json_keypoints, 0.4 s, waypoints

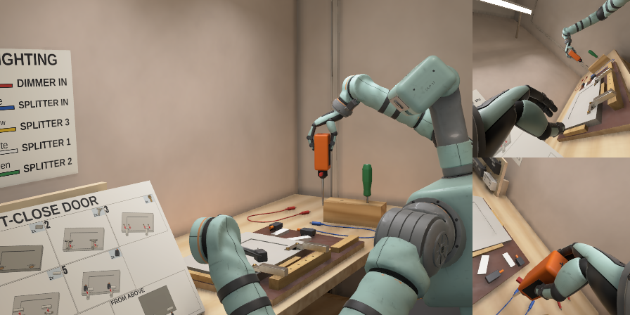R 571 -343 269, -1 9 -100, 97 25 1, 36, tips 13 14 105, 19 62 105, 3 63 105. L 444 288 148, 39 -51 -77, -47 61 -64, 22, tips 13 -22 104, 18 -56 105, 4 -57 106. Base. Camera -233 1136 490, 60 -79 -15, -80 -60 -2
{"right": {"points": [572.1, -353.5, 388.9, 544.2, -349.9, 269.0, 598.1, -335.8, 269.8], "thumb": [12.6, 14.2, 104.5], "index": [18.9, 62.1, 105.4], "middle": [3.5, 62.9, 105.4]}, "left": {"points": [397.5, 348.8, 239.5, 434.8, 300.2, 134.2, 454.1, 274.9, 160.8], "thumb": [12.9, -22.3, 104.5], "index": [17.7, -56.2, 104.9], "middle": [3.5, -56.5, 105.6]}, "base": [0.0, 0.0, 0.000]}

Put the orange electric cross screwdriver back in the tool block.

{"right": {"points": [584.3, -462.3, 391.0, 565.1, -455.1, 271.0, 605.4, -449.5, 271.8], "thumb": [17.6, 50.2, 91.5], "index": [17.3, 38.8, 98.3], "middle": [3.7, 49.5, 101.1]}, "left": {"points": [397.5, 348.6, 239.5, 434.7, 300.0, 134.2, 454.1, 274.7, 160.8], "thumb": [13.0, -22.0, 104.5], "index": [17.8, -56.4, 104.9], "middle": [3.5, -56.6, 105.9]}, "base": [0.0, -0.2, 0.000]}
